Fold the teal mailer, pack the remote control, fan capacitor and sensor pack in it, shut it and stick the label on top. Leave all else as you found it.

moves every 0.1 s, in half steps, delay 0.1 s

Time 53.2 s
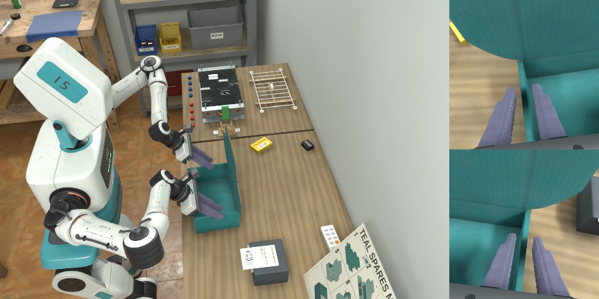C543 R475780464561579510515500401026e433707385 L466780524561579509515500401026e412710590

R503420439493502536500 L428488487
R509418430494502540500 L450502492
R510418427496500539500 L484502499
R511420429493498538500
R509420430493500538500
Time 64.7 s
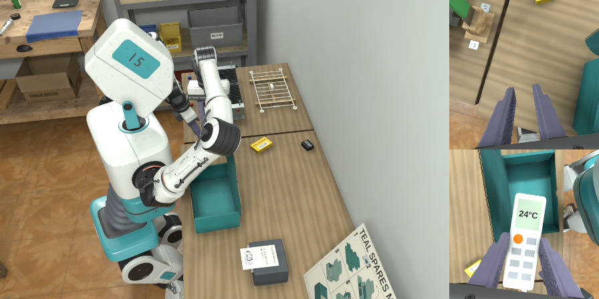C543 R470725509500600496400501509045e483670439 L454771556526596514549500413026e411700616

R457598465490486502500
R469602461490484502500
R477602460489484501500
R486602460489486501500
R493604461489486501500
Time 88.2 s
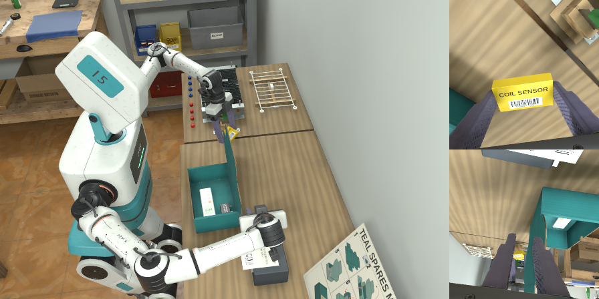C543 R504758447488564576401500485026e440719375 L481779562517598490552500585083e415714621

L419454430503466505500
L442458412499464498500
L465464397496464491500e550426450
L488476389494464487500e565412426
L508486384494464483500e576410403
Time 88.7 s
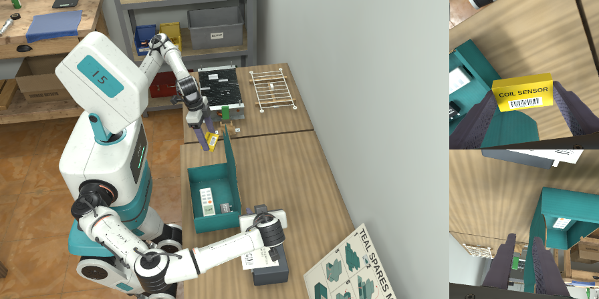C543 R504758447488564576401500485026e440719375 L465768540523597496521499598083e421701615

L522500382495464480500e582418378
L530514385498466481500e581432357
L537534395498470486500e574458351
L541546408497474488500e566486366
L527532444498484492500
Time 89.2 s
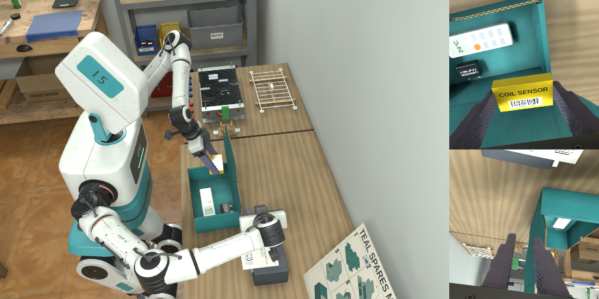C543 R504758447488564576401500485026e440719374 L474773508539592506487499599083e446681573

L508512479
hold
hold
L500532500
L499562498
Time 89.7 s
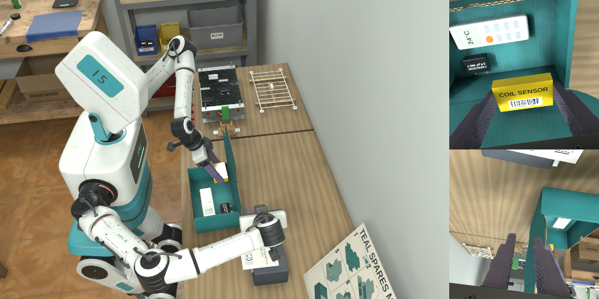C543 R504758447488564576401500485026e440719374 L475776506541591506484500599083e447681569

L499572498
L500572500
L500572500498500501500e527534477
L500568500
L500552500
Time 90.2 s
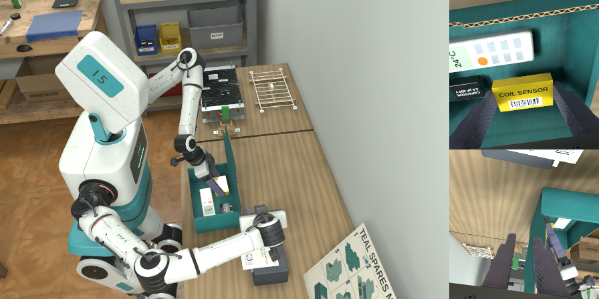C543 R504758447488564576401500485026e440719374 L475796506540591506484500599083e455690563

L498532501500500500511
L500514500
hold
hold
hold
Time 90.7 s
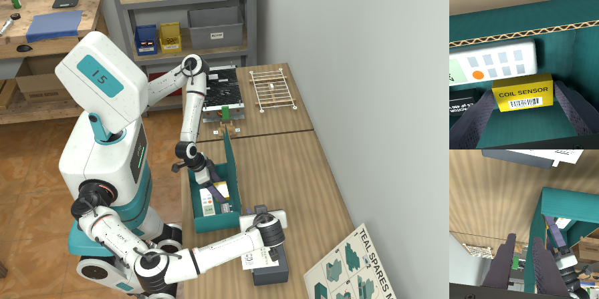C543 R504758447488564576401500485026e440719374 L475802506540591506484500599094e458695561

hold
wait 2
L500456500
L500412500e463446526
L498398501e455442532
L497400499501504502497e457454535
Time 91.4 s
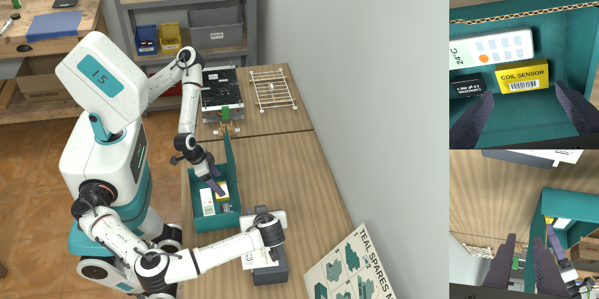C543 R504758447488564576401500485026e440719374 L475789506540591506484500599094e454689564

L490400493501520506500
L481400487501536511500
L476400482501550513500
L476402478501558511497
L476402478501558506500
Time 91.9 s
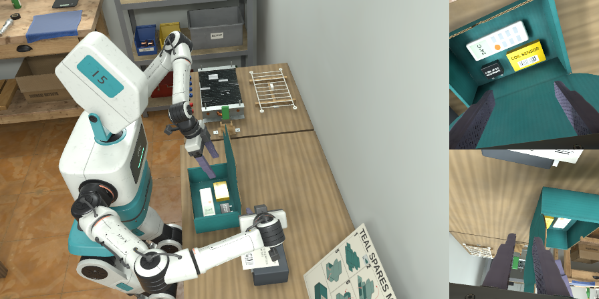C543 R504758447488564576401500485026e440719375 L471761503533594495515500599088e443681577

L478402477501556502497
L483402477498552496500e481492520
L492402477496550491497e481494520
L507402481490558489500e492512526
L525410486489566490497
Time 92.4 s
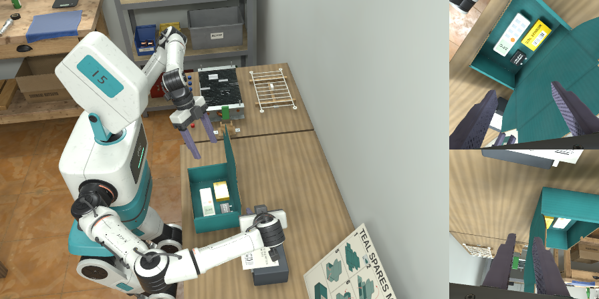C543 R504758447488564576401500485026e440719374 L466734496529593477562500578082e438680585

L546430494492572493500
L564454501496574495497
L582484506500568500500
L587506508503554501497
L555510505502532499500
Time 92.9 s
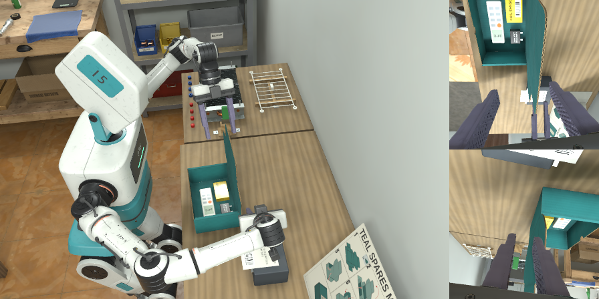C543 R504758447488564576401500485026e440719374 L483720496510590458597501525073e445690587

L519504502501510497497
hold
L499500498501500497497
hold
L500502500500500500497
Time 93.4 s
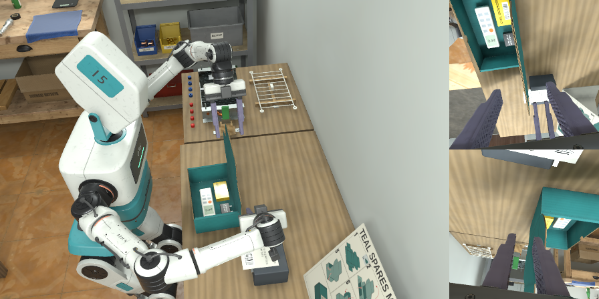C543 R504758447488564576401500485026e440719374 L487721497506591458599500515067e449693583

hold
L500500500500498500497
hold
L500500500500500500497
hold
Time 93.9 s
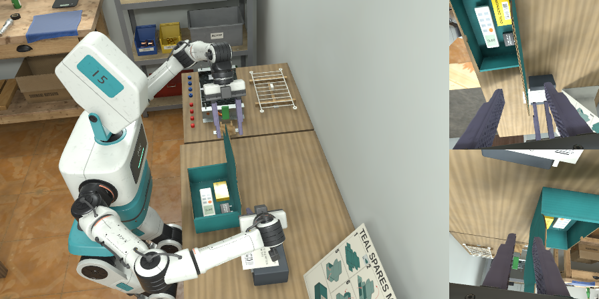C543 R504758447488564576401500485026e440719374 L487721497507591458599500516058e449693584

L500500500500500500497
hold
L500500500500500500497
hold
L500500500500500500497
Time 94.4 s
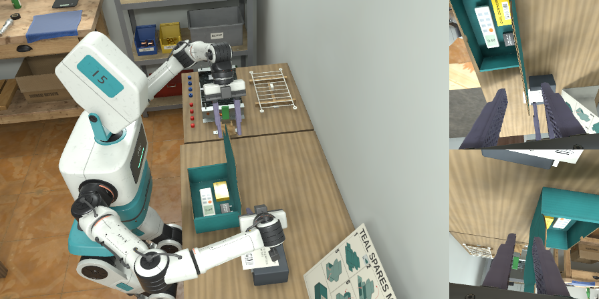C543 R504758447488564576401500485026e440719374 L487721497507591458599500516052e449693584

hold
L500500500500500500496
R499508512 L499526498
R494522529 L497566495e501522517
R493532541 L500592491
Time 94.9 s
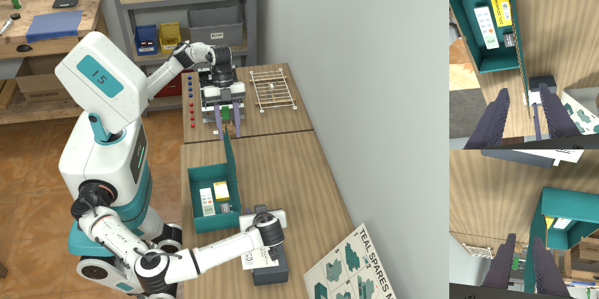C543 R503759449488564576401500485026e440719375 L487725496507591458599500516045e449694584

R492532544500498500500 L502596486
R493524532 L500570487
R498510514 L499528494
L499504498
L500498500500500500460
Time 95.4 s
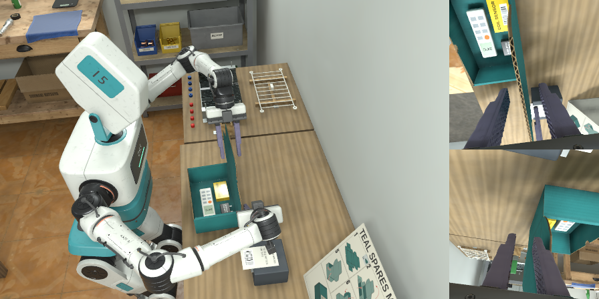C543 R502765457487564576401500484026e441722376 L487742494507591458599500516045e451701587

L500500500500500500460
L500500500500500500460
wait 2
L500500500500500500476
hold
R493500499 L500504500
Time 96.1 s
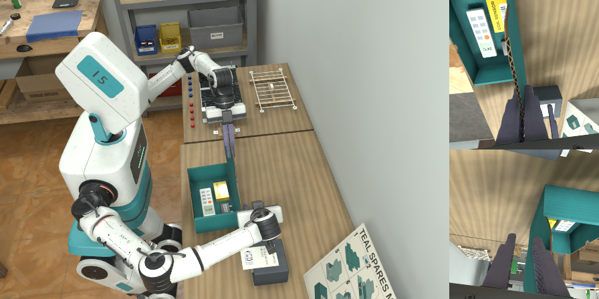C543 R502765457488564576401500484026e441722376 L487742494507591458599500516003e451701587

R480500500500500500534 L500512500
R475500503 L500516500
R474500505
R476502515
R475502527
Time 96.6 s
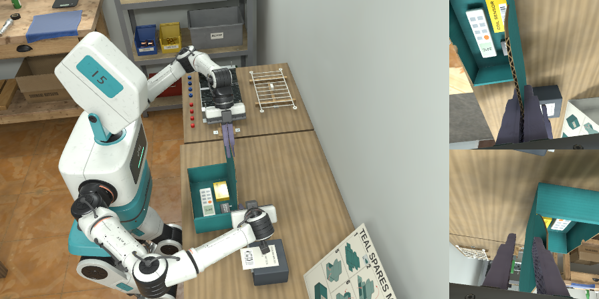C543 R497765457488564576401500484026e438722372 L487742494507590458599499516002e451701587

R474500539e497490499
R475500545
R480500551
R482500552
R489500552
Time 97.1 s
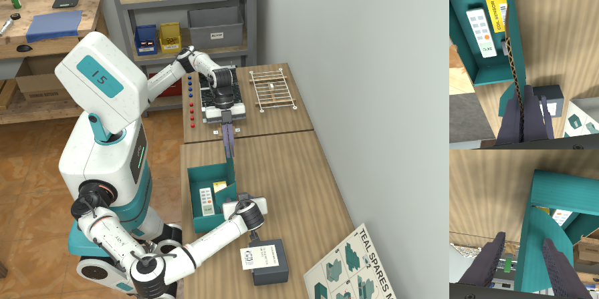C543 R491765468488565575401500484060e439720373 L487742494506590458599500515002e451702587

R494500549
R496500535
hold
hold
R503500501500500500460
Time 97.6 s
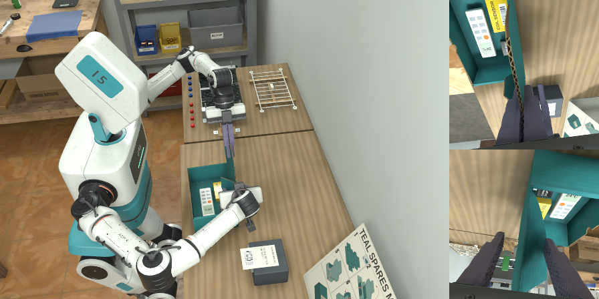C543 R489765476487564575401500484060e441720375 L487742494507590458599499515002e451701587

R503500501500500500460
R503500501500502500460
hold
hold
R504500498500500500461
hold
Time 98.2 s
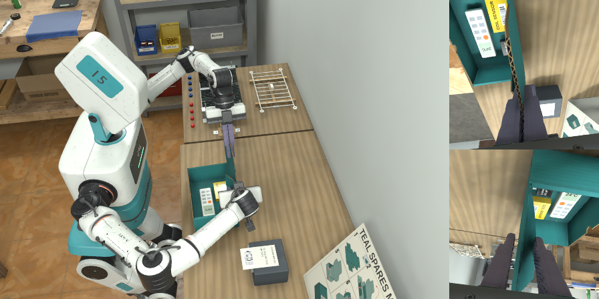C543 R489765476488564575401500484020e441720375 L487742494507590458599499515002e451701587

hold
R504502500
hold
hold
R502506499
R502512499
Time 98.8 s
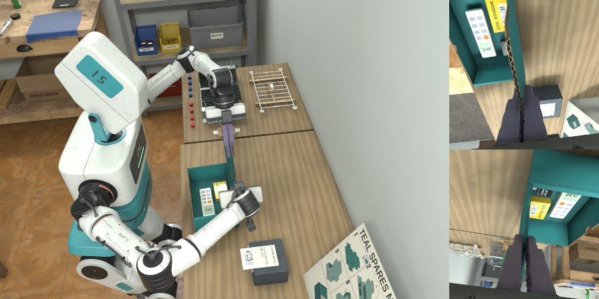C543 R489765476487564575401499483007e441720376 L487742494507590458599499515002e451701587

R502516499
hold
hold
L503508501
L503502501501498502540
L503500501501498502540
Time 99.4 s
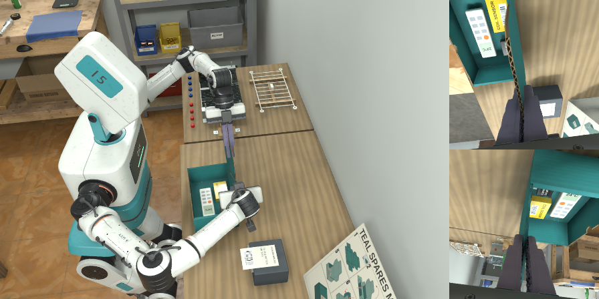C543 R489765476487564576401500483007e441720375 L487742494507590458599499515002e451701587

L500500500501498502540
L502500499500500500529
L502500499500500500500
hold
L501500506
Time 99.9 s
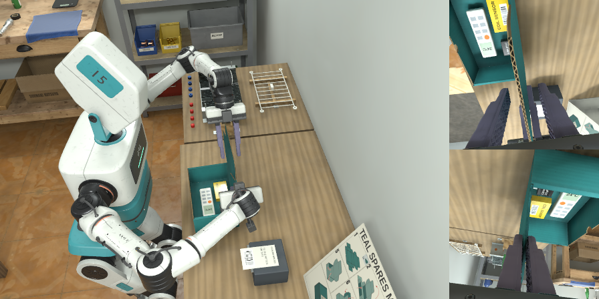C543 R489765476487564576401500483007e441720375 L487742494507591458599500515044e451701587

L496496544490500498500
L488492583480500496500
L484490602477500498500
L485490602477500498500e418546593
L489492600477500498500e411546583
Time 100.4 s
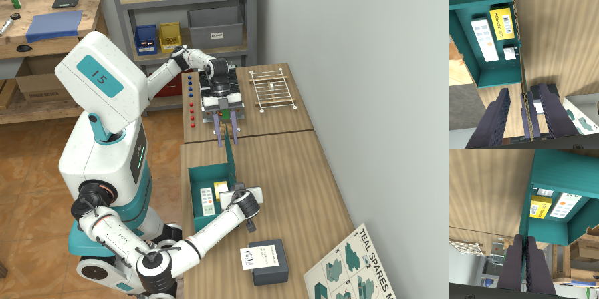C543 R489765476488563576401500484007e441720375 L484740509509585448599500516044e441709604

L493496600477502498482e414546566
L511512594477502498500
L528534584479500497500
L531562558481500498500
L526586532484500499500
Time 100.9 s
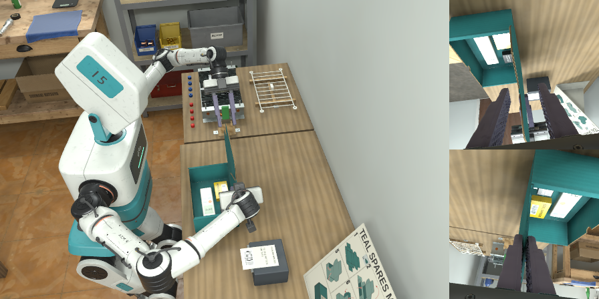C543 R489765476488563577401500484007e441721375 L485742535511570430599500516033e419722621

L516598510490500498500
L504596498
L490560492
L480520490500500500534
L476502487
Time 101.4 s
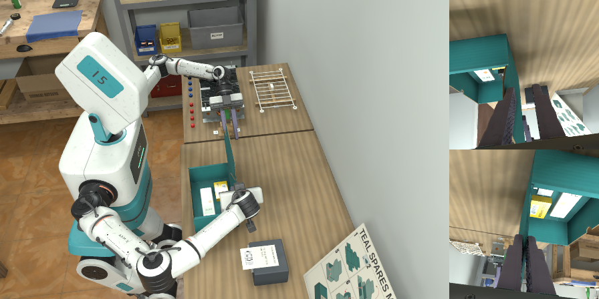C543 R489765476488563577401500484007e441721375 L488765538512564424599500515025e413729623

L478500481501500502500
L482500471
L484500461
L487498453
L493498448
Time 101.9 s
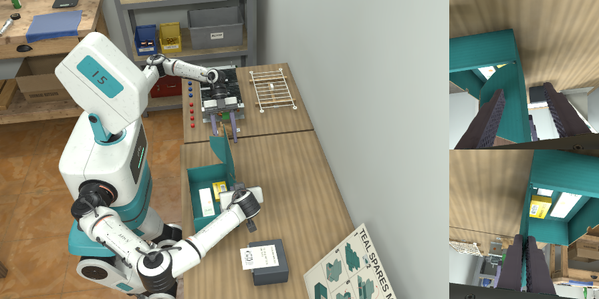C543 R489765476486563576402500482007e441721376 L482765533512564424599500516059e411729624

L500498447e528494489
L504500447e532492488
L509500452e534492487
L509500458
L506500475
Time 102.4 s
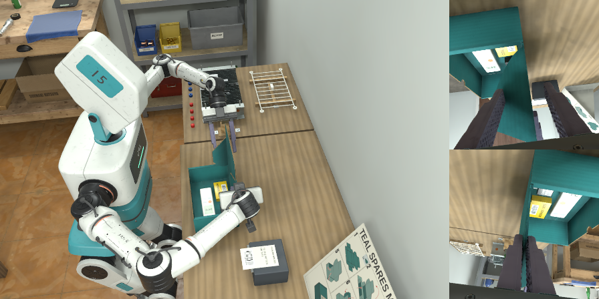C543 R489765476488563576401500484007e441720375 L482765520512564424599500515060e419727621

hold
hold
L502500499500498500460
L502502499500498500460
L502502499500500500460
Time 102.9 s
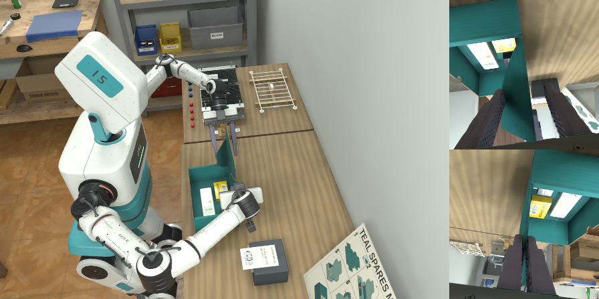C543 R489765476488563576401500484007e441720375 L482765516512564425599500516059e421727620

L503502501500500500460
L503500501500500500472
hold
hold
hold
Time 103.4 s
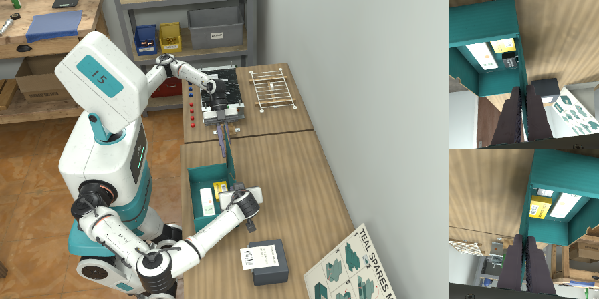C543 R489765476487563576402500483007e441720375 L482765516512564424599500515008e422727620

L500502500
L500508500
L500514500
hold
hold
R504508498
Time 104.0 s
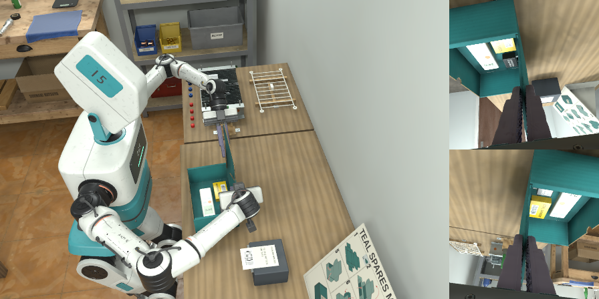C543 R489765476487563576402500483007e441720375 L482765516512564424599499515007e421727620

R504502498498504501540
R504502498498504501540
R504502498497504499540
R504502498497502499540
R502500499498502501540
R501500502500502500519 L500514500
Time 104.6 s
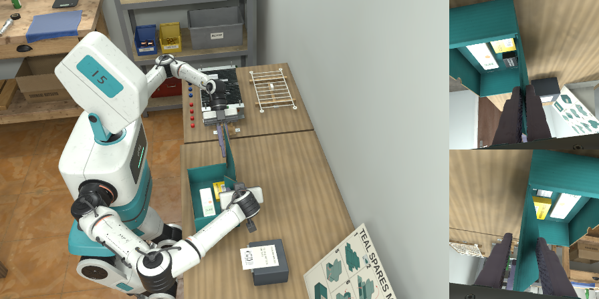C543 R489765476487564576401500483047e441720375 L483765516512564424599499515007e421727620

hold
hold
R502500495
R508498465
R513494432
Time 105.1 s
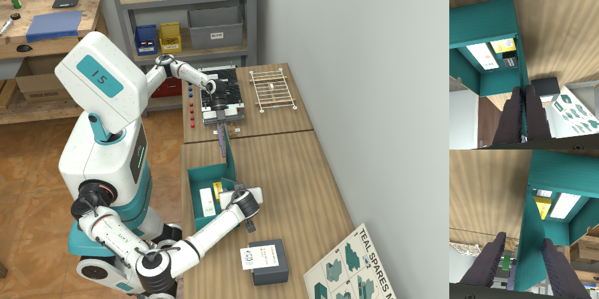C543 R489765475488564576401500484056e441720375 L483765516512564424599499515007e421727620

R513486419e473498475
R513474423498500501500e479486483
R514442440494500501500
R518412463491500500500
R532402492488500499500
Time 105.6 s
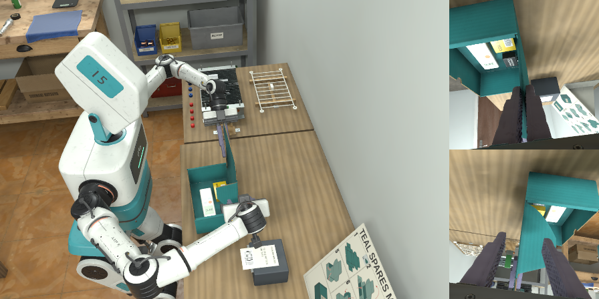C543 R493751455488566574401500485055e435715371 L483765516512564424599499515007e421728620

R546408518488500499500
R552422546488500499500
R545438569488500497500e552444588
R525460592488500497500e538452582
R502480605488500499500e527464571
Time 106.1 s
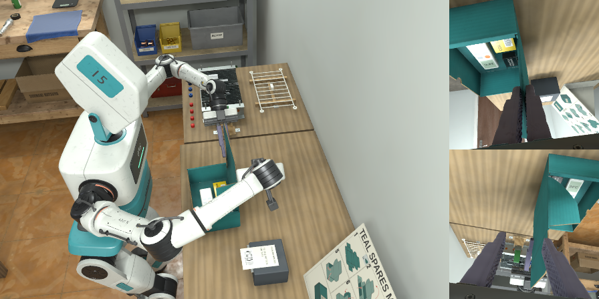C543 R504732466489574566401500484055e446704387 L483765516512564424599499515007e421728620

R491492608490500498500e519470564
R484494609489500496500
R482496610489502496500
R484496602490502498500
R477498559
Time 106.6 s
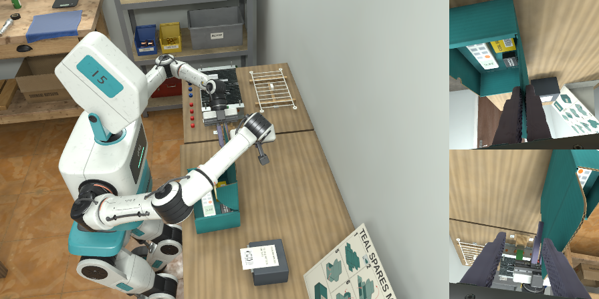C543 R500730496491581558401500484055e452695407 L483765516512564424599499515007e421728620

R466498513
R456504490
R448514489
R447530491e482496456
R452546491
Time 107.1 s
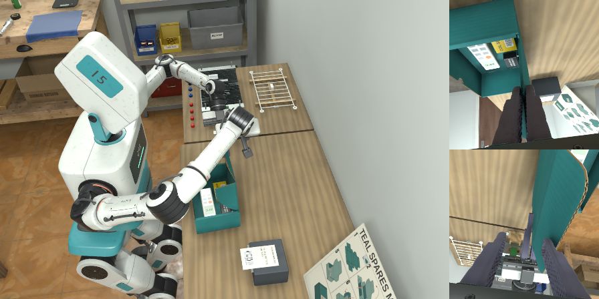C543 R489731500492581557401501485055e449692405 L482765516512564424599498514007e421728620

R462560493
R473566495
R483564497
R489556496 L503514501
R495536498498498501500
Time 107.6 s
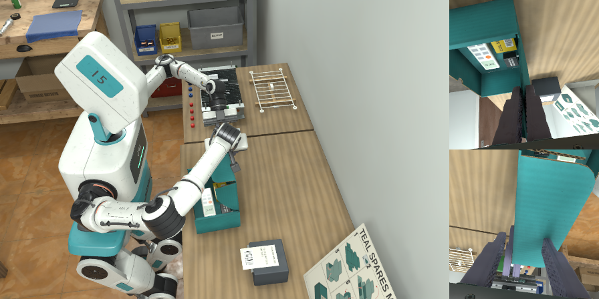C543 R481744499492581558401500485055e447695396 L482765516512564424599498514007e421728620

R497518499
hold
hold
R502508499 L503508503
L502502504502496504540
L502500504502496504540
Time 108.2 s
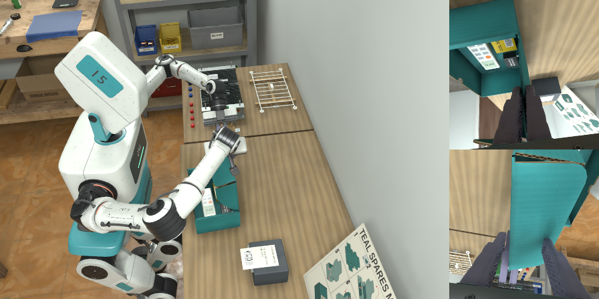C543 R480747499491582557401500485055e448696396 L482765516512564424599499514007e421728620

L502500504501498502540
L503500503501498502540
L503500503501498502540
L503500501501498502526
L500502500
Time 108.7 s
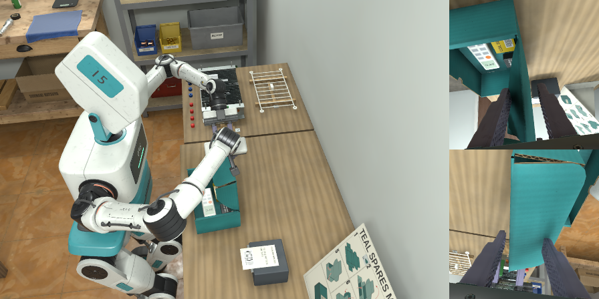C543 R480747498491582557401500484056e448696396 L482765517512564424599500515047e421727620

R502504499
hold
hold
hold
hold
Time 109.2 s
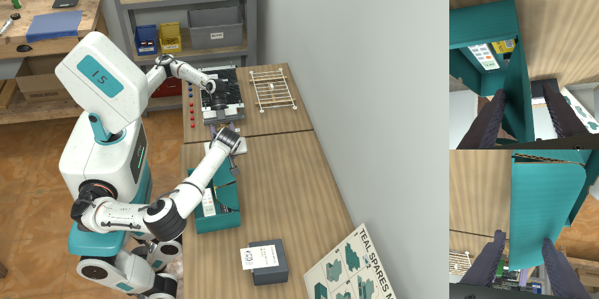C543 R480747498491582557401500484056e448696396 L482765517512564424599500516056e421727620

L500500504
L494498536
R499506498 L490494569
R483512497499498498500 L487484581
R464522494499496498500 L483476578
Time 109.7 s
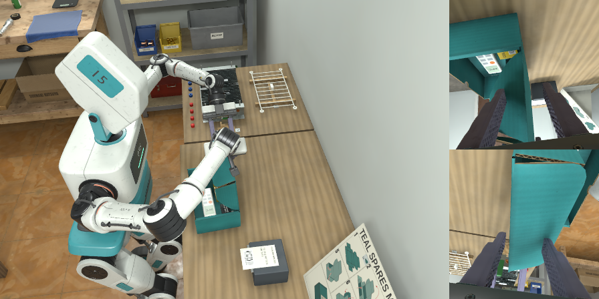C543 R479748498491582557401500484056e447696395 L481764527512564424599500516056e415728623

R455534492 L473474570
R453546493500500500506e487502477 L463472563
R456554492e489504481 L455472560
R461560492498500501515 L457474555
R470566492 L476486533
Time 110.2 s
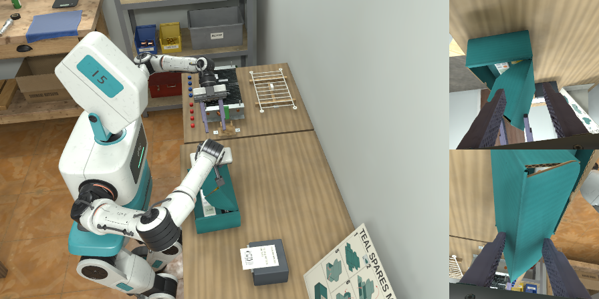C543 R467758497491582557401501483060e444697389 L471756546513564424599500516056e398728627

R480562494498498501508
R489558494
R497550497498500501503
R499544498 L500500500
R500536500499500503500
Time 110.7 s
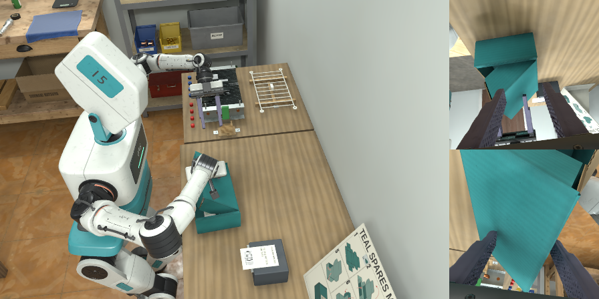C543 R463771496491582557402501483082e445701387 L469755548512564424599500516056e393728627

R499528498
R497526497
R495530498
R495530498
hold
